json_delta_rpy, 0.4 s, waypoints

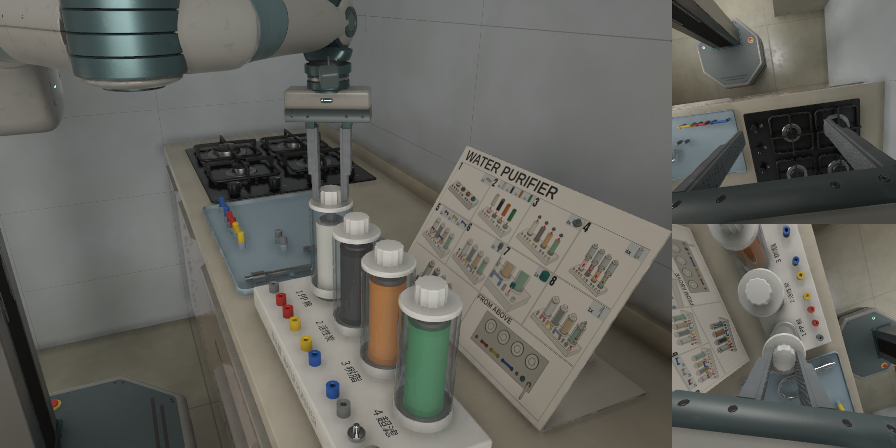R 532 -434 235, 1 0 -100, -87 49 -1, 34. L 381 414 452, 0 0 -100, 0 100 0, 128. Base. Camera 239 -1180 532, 34 85 -40, 93 -38 -1

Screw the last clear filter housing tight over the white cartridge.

{"right": {"position": {"x": 0.2, "y": 0.4, "z": 0.1}, "rotation": {"roll": 0.0, "pitch": 0.1, "yaw": 0.7}, "grip": 0.39}, "left": {"position": {"x": 0.1, "y": -0.1, "z": 0.0}, "rotation": {"roll": 0.0, "pitch": -0.1, "yaw": 0.0}}, "base": {"forward": 0.1, "left": 0.1, "turn_left": 0.0}}
